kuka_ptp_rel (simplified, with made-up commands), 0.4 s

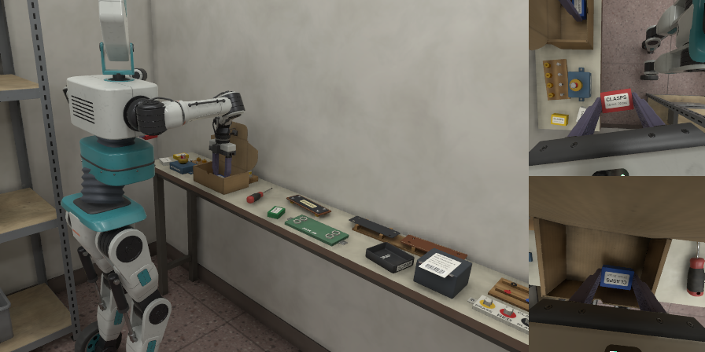R joints 93 6 -118 70 -74 67 -121, 504 -26 845, -4 0 -100, 0 -100 0, 69. L joints 50 76 -36 128 98 -99 -31, 341 297 1007, 3 -17 -99, -98 -17 0, 69. Torso joints 390. Base. Camera -645 -1425 1518, 67 66 -34, 71 -70 4

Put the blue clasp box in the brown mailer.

R: PTP_REL {A1 -2.52, A2 -0.44, A3 -0.65, A4 -1.56, A5 -1.17, A6 -1.84, A7 -0.51}
R: GRIP(82.8)
L: PTP_REL {A1 -0.04, A2 0.03, A3 -0.01, A4 -0.02, A5 -0.01, A6 0.05, A7 -0.05}
L: GRIP(65.2)
